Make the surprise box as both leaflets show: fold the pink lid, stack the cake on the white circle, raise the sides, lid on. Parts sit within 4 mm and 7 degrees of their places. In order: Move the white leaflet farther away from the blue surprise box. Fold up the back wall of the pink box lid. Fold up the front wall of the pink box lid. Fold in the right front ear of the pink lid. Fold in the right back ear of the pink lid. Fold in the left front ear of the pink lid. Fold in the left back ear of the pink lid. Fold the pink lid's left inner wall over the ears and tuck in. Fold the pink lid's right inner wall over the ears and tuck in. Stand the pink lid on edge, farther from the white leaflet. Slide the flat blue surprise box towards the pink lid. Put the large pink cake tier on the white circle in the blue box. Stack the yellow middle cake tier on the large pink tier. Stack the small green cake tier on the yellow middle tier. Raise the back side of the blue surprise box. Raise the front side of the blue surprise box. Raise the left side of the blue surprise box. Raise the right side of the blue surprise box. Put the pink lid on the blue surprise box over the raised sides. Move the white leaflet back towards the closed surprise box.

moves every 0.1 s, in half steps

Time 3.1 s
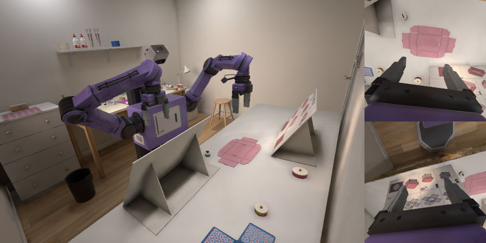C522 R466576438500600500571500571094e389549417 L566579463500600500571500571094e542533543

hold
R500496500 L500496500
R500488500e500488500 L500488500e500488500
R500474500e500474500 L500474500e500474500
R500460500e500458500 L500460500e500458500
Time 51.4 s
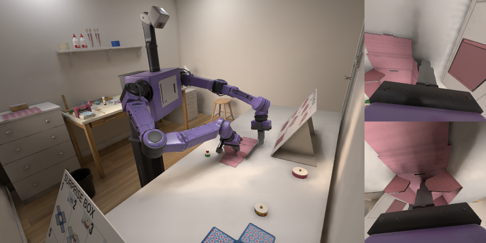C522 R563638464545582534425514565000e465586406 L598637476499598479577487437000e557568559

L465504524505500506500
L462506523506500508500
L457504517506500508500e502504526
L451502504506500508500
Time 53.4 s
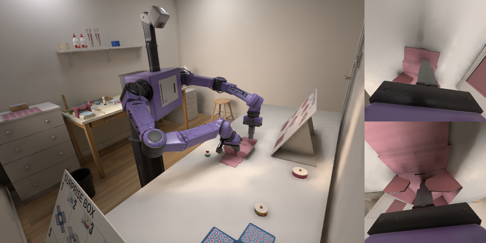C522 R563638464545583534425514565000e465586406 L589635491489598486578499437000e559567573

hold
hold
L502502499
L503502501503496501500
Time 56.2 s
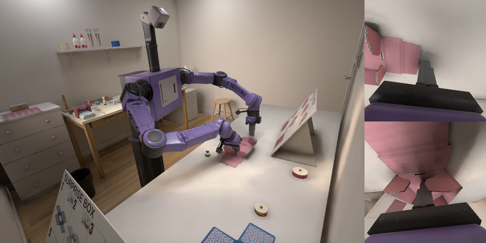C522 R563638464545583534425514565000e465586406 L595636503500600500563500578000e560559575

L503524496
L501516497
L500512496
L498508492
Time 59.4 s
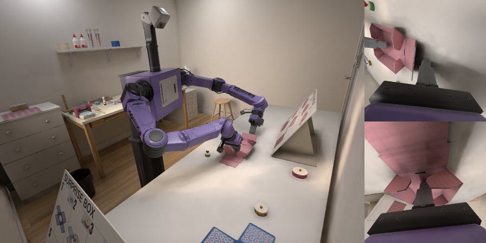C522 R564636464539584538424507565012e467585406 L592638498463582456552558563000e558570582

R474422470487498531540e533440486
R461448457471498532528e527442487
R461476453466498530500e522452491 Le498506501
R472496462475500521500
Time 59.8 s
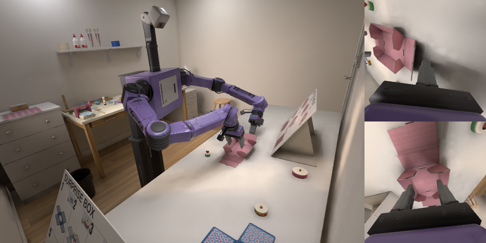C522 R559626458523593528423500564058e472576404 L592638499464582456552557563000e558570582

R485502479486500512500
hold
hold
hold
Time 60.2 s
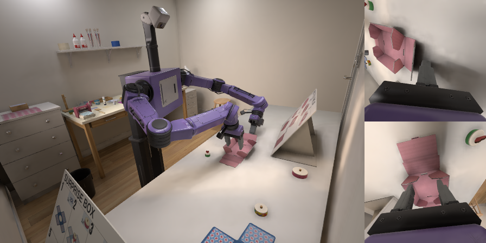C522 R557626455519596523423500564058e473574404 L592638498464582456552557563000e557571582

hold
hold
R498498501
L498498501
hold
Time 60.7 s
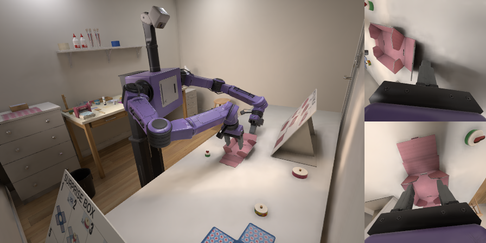C522 R557626456518596522423500564058e473574404 L592638499464582456552557563000e557571582

hold
hold
R497512495489498510488
R496522488481498516500
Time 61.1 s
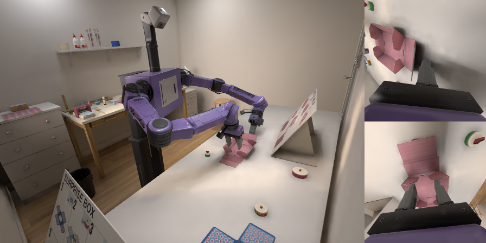C522 R556627455516597520422500563046e473573404 L592638498464582456552557563000e557571583

R497528490480498514500
R499528494488500508500
R499522498
R500516500500500500489
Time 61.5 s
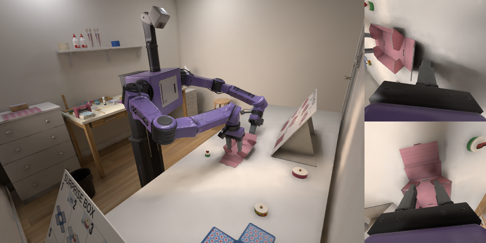C522 R556630454511599513422500563035e477572406 L592638499464582456552557563000e557571583

R501520502
R504520503500500500492e501514506
R504522503e502516508
R504522503500500500494 L499502498
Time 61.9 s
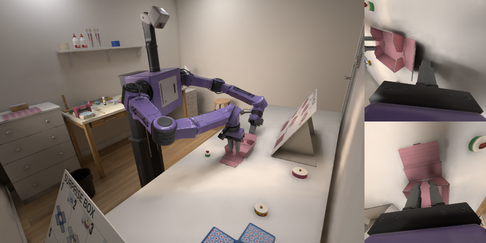C522 R556632454511599513422500563018e477574407 L592638499464582456552557563000e557571583

R504524503 L487504482
R503520501 L472504467
R501518502501500502500 L470492462
L476476470500498500500
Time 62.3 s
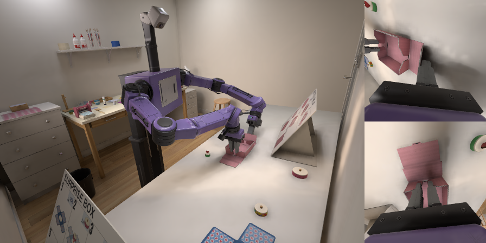C522 R557632455511598513422500563016e477574407 L587637494464582456552557563000e557570582

L480466474
L479462470
L474466466e503492496
L473472464
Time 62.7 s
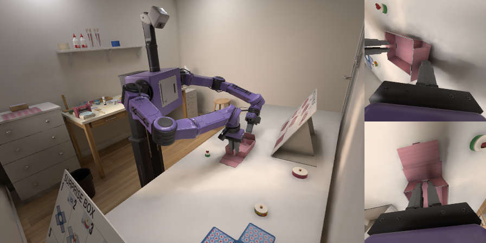C522 R557632455511598513422500563016e477574407 L584631489464582455551557564000e558568582

L482484473
L490494485
hold
hold
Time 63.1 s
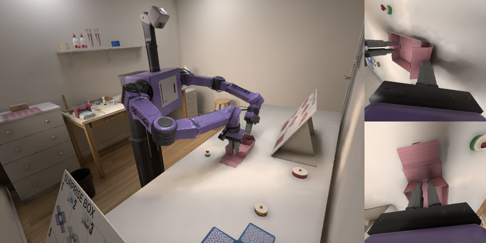C522 R557632455511598514422500563016e477574407 L582629487464582455551557564000e558567581

hold
L504510500489502510500
L506518499479502517522
L503522496476500519500
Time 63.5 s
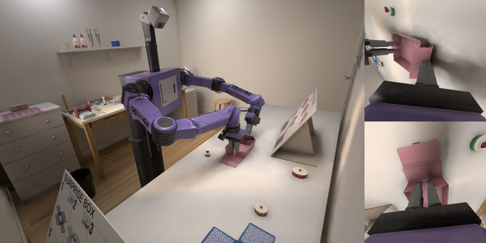C522 R557632455511598513422500563016e477574407 L582630487459577450548564559015e558569582

L496520487480500514540
L486512476489500510519
L477508467496500504504
L476504465499500503500
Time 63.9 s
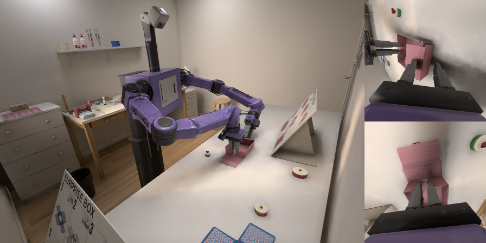C522 R557632455511598514422500563016e477574407 L579632483455571445545571555044e557573580

L478502469
L485502479504500496500e502500490
L493506486511500490497e503494492
L499506494518500487500e504486491
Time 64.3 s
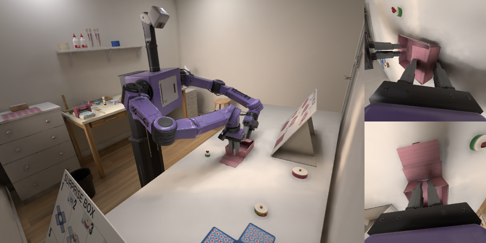C522 R557632455511598514422500563016e477574407 L576632480457573446546569556044e557573579

L501506497520500486496
L501508497521500485500
L501508497521500483500
L501508497521500483500
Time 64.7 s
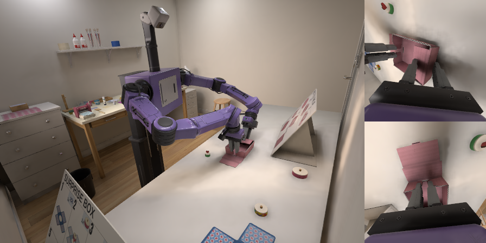C522 R557632455511598514422500563016e477574407 L576633480465583457553556564040e558569577

L503508496521500483497
L503508496521500485500
L504510498521500485500
L504510498521500483500
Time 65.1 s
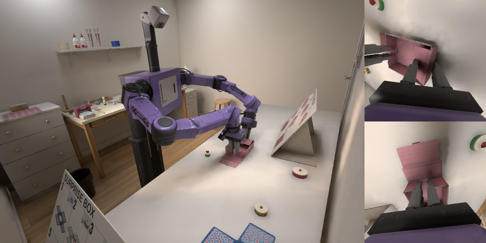C522 R557632455511598513422500563016e477574407 L576633480472590466557544570037e559565573

L502510499521500483500
L502508499521500483500e502488477
L503510501521500485496e501488475
L504510500521500485500
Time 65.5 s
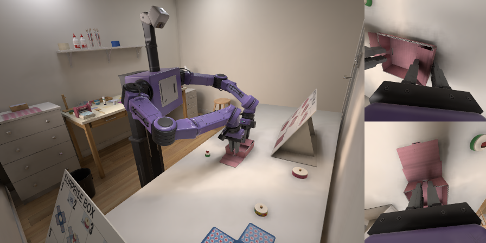C522 R557632455511598514422500563016e477574407 L576634480482596478561528574034e560562570

L505510502521500483500
L504508500522500482500
L505508502525500479497
L504508500527500478500
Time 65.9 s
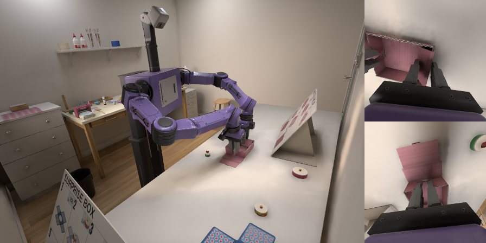C522 R557632455511598514422500563015e477574407 L576635480493599491563512577031e560558564

L505508502529500477497
L506508504532500475500e490484445
L509508504532500475495
L510506506526500480500
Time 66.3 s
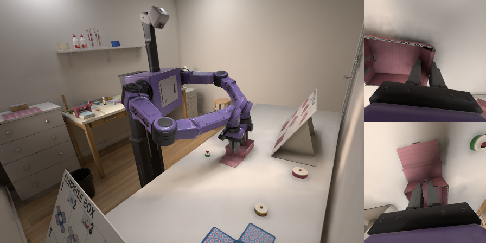C522 R557632455511598514422500563015e477574407 L577636481507599509563489577024e559555555

L507504505513500491490
L508502507496500504500
L509504509484500513490
L508500507484502513500
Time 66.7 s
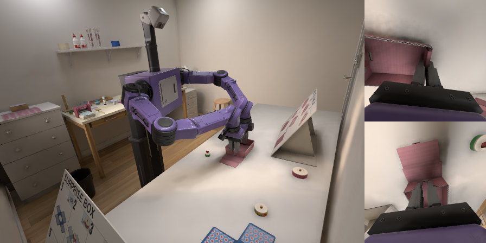C522 R557632455511598514422500563016e477574407 L578635482507599508562490577011e559554555

L505496502490502507497
L505492502
L505492502
L505500502
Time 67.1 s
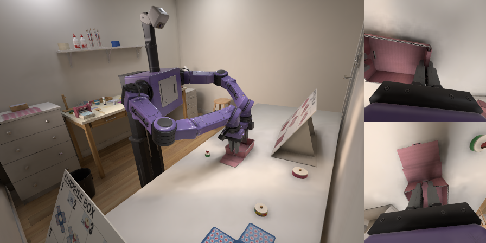C522 R557632455511598514422500563016e477574407 L578634482503600503563495577009e559554558

L505506502
L505512502501500502496
R502518499 L505516502501500502497
L506516504
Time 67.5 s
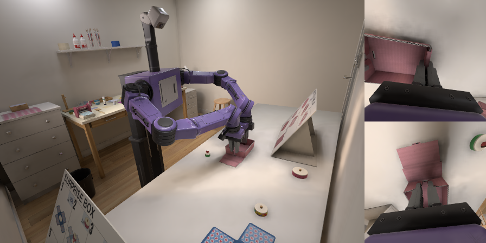C522 R557632455511598514422500563016e477574407 L578635482503600502563497578009e559555558

L506518504e498514501
L507520505
L507522505
L507526505
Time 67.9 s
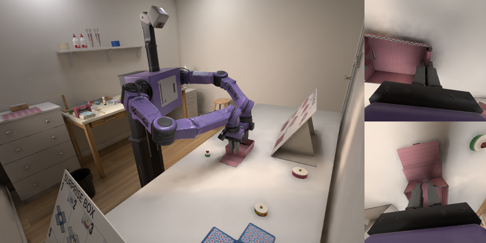C522 R557632455512598514422501563017e477574407 L578636482502600502563497578009e559556558

L508528507
L508528507
hold
hold
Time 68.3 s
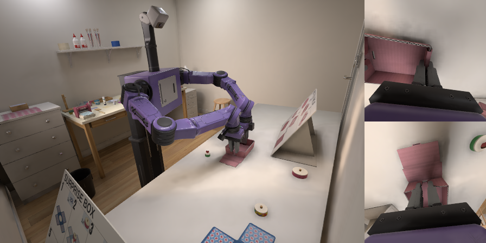C522 R556632455512598513422501563017e477574407 L578636482502600502563497578009e559556558

hold
L507520505
L506514504
L504506503
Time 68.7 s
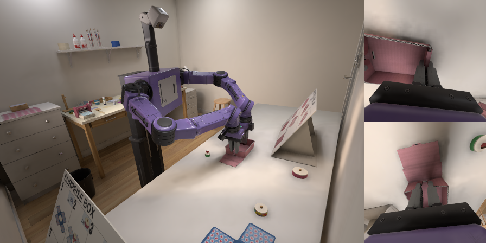C522 R556632455512598514422500563017e477574407 L578636482503600502563497578009e559556558

L504502503
L504506503
L504510503
L506516504
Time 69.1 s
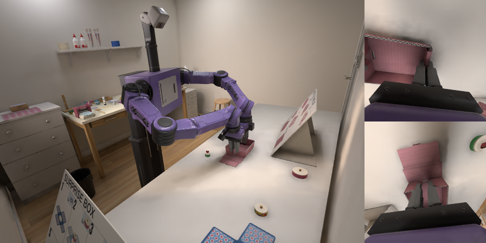C522 R557632455511598514422500563017e477574407 L578636482503600502563497578009e559555558

L507520505
L507524505
L508528507
L508530507
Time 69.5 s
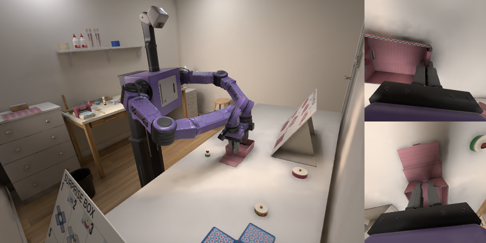C522 R556632454512598513422501563017e477574407 L578636482503600502563497578009e559555558

hold
hold
L508520507
R503516501 L508512507504502498507e500508504
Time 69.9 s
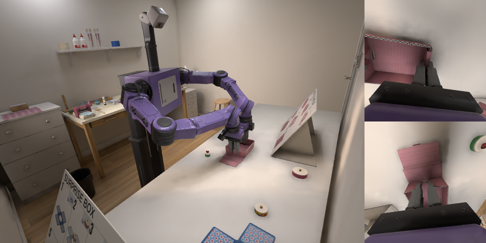C522 R556632454512598513422501563016e477574407 L578636482503600502563497578009e559555558

R503510501 L508510507e500506504
R503500501 L504496500502500499509
R500492500 L501478497
R500482500 L496464491
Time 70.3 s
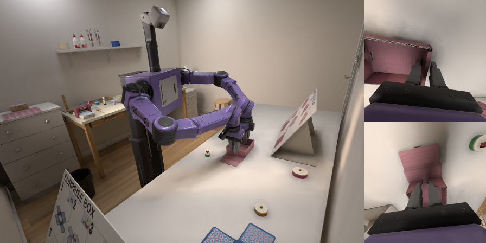C522 R557632455511599513422500563019e477574407 L579635483503600504563495578025e559556559

R501464502 L495450494496500504500
R500450500e504482496 L494444496492500506500
R500460500 L497456499492500506500
R498478501
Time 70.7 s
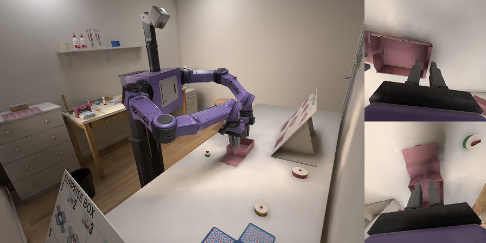C522 R557625455511598514422500563019e478571406 L578627482501600500563500578025e560551561

hold
L502500499
hold
R499500498 L500500500498500501495
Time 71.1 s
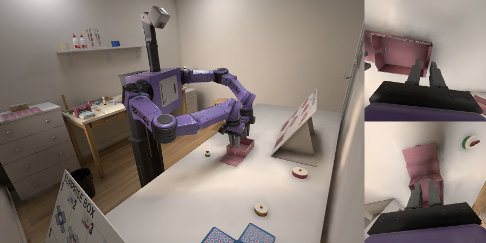C522 R557624454511598514422500563019e478571406 L578627482500600500563500578025e560551561

R487500487500504500500 L496502496491500504500
R474500470498510501496 L492506488483502511486
R458502452499526503500 L485508479468502521500e503536541
R450502445498544505494 L478508469454504529491e501552551
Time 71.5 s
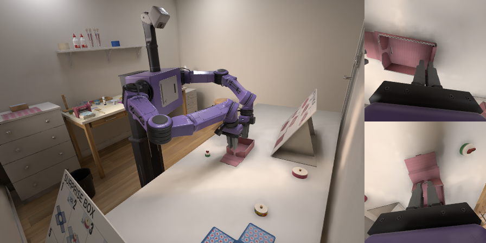C522 R552624449511599512428500570011e474570403 L576628479492599488563514576000e560553564

R452502448499558507500 L474508466445504534500e497566557
R459502458500564509500 L473506464442504536500
R466502468500564509500e471490483 L477504467445502534500
R473504473500564509496e480490487 L481504471451502531500
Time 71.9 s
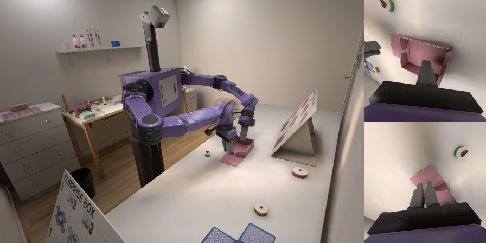C522 R545625442511599508459497591004e466567398 L572628473472587458558550564000e560564573

R478506478500566509500e487496493 L487502478462500523500
R479506481500566509495 L490502485474500515500
R480508483500566509500 L496500491486500507500
R483508484498566510500
